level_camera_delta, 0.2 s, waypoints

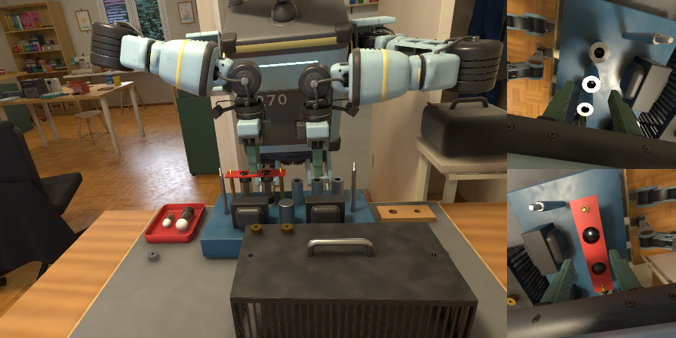R -27 319 738, 0 100 0, 11 0 99, 50. L 126 336 727, 1 100 -1, -12 0 -99, 50. Base. Camera 691, -4 41 91, 100 9 0

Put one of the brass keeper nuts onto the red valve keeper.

R524486420500501500500 L500501500500499500500 B501500500
